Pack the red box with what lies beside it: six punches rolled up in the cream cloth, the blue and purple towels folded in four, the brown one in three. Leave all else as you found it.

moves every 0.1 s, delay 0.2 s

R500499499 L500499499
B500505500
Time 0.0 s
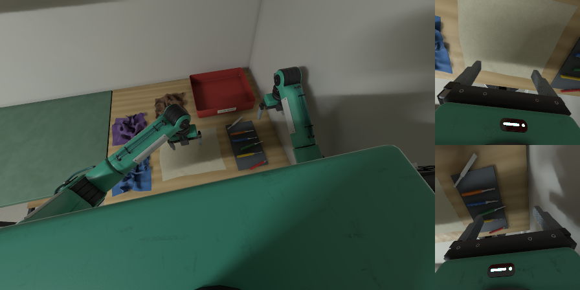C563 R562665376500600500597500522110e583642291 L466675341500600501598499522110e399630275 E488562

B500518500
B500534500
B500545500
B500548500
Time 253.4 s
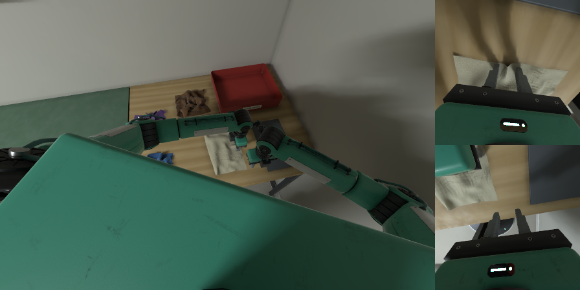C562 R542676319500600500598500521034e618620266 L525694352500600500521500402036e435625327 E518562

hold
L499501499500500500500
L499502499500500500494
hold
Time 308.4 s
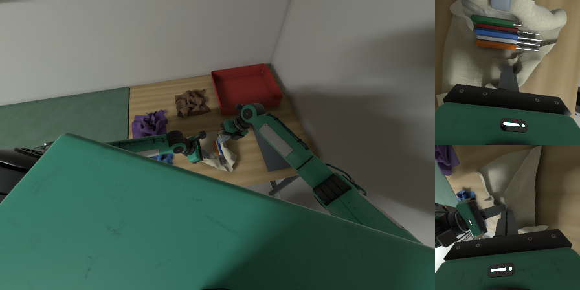C562 R502675347444582488580558518002e588629279 L489693337553584512521500402000e377618297 E518562

L497501491
L497501493
hold
hold
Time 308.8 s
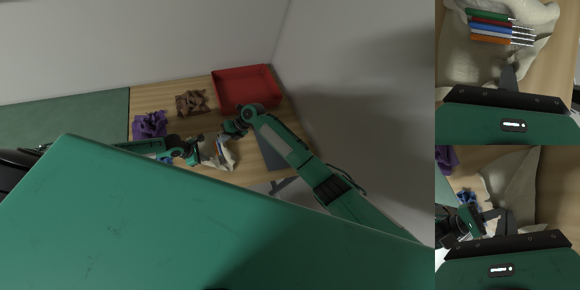C562 R502675347444582488580558518002e588629279 L487693334553584512521500402000e375617295 E518562

L500501498
hold
L499501497
L498501495
L496501492
L495500490
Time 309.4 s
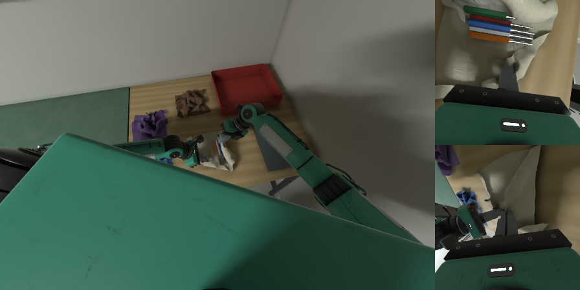C562 R502675347444582488580558518002e588629279 L486693333553584512521500402000e374617295 E518562

L495500489
L495501489
L494501489
L494501487
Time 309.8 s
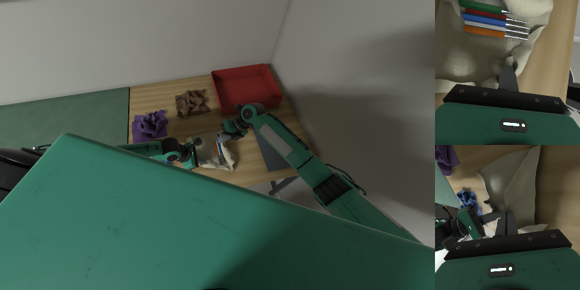C562 R502675347444582488580558518002e588629279 L484693330553584512521500402000e372616293 E518562

L493501486
L493500486
L492501485
L493501485
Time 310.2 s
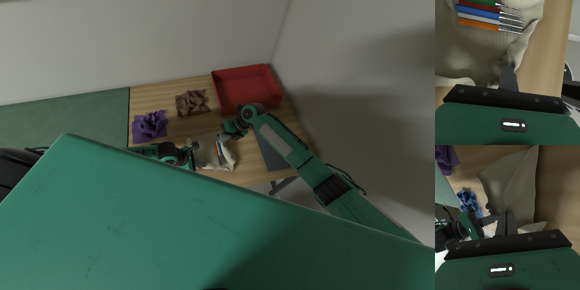C562 R502675347444582488580558518002e588629279 L482693325553584512521500402000e370614290 E518562

L492500485
L492500486
L493501486
L493500486
